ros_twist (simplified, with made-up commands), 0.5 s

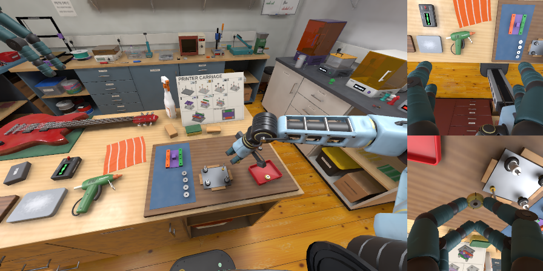R 446 -204 982, 28 12 -95, -37 93 0, 18, tips 18 -17 131, 19 18 131, -19 6 127, -19 -8 128. L 477 304 1351, 0 0 -100, 0 -100 0, 112, tips 19 66 131, 19 -66 131, -19 -66 131, -19 66 131. Base. Head -10 45. Camera 134 -14 1448, 69 -12 -71, -17 -98 0

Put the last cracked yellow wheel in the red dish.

right_twist: {linear: {x: -0.059, y: -0.181, z: -0.046}, angular: {x: 0.00, y: 0.00, z: -0.20}}
right_gripper: {position: 0.004}
right_thumb: {thumb_x: 0.000, thumb_y: 0.000, thumb_z: 0.000}
right_index: {index_x: 0.000, index_y: 0.000, index_z: 0.000}
right_middle: {middle_x: 0.000, middle_y: 0.000, middle_z: 0.000}
right_ring: {ring_x: 0.000, ring_y: 0.000, ring_z: 0.000}
left_twist: {linear: {x: -0.001, y: -0.002, z: 0.001}, angular: {x: 0.00, y: 0.00, z: 0.00}}
left_gripper: {position: 0.112}
left_thumb: {thumb_x: 0.000, thumb_y: 0.000, thumb_z: 0.000}
left_index: {index_x: 0.000, index_y: 0.000, index_z: 0.000}
left_middle: {middle_x: 0.000, middle_y: 0.000, middle_z: 0.000}
left_ring: {ring_x: 0.000, ring_y: 0.000, ring_z: 0.000}
cmd_vel: {linear: {x: 0.000, y: 0.000}, angular: {z: 0.000}}
head: {pan: 0.00, tilt: 0.00}
